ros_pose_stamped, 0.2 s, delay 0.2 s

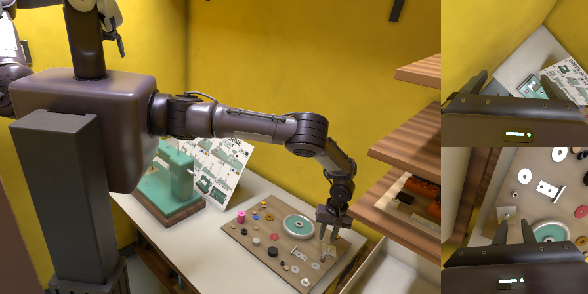R 183 -708 72, 0 1 -100, 13 99 1, 27. L 601 213 554, 38 -1 -92, -1 -100 1, 110. Base. Camera -601 -372 822, 87 7 -48, 11 -99 6
right_pose: {position: {x: 0.1835, y: -0.7084, z: 0.0723}, orientation: {x: 0.065, y: 0.998, z: 0.003, w: 0.001}}
right_gripper: {position: 0.0272}
left_pose: {position: {x: 0.6014, y: 0.2129, z: 0.5538}, orientation: {x: 0.981, y: -0.002, z: 0.195, w: 0.004}}
left_gripper: {position: 0.1100}
base: {forward: 0.0000, left: 0.0000, turn_left: 0.000}

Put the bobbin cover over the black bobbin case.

right_pose: {position: {x: 0.1847, y: -0.7317, z: 0.0553}, orientation: {x: 0.095, y: 0.995, z: -0.002, w: 0.000}}
right_gripper: {position: 0.0266}
left_pose: {position: {x: 0.6014, y: 0.2131, z: 0.5538}, orientation: {x: 0.981, y: -0.002, z: 0.195, w: 0.004}}
base: {forward: 0.0000, left: 0.0001, turn_left: 0.000}
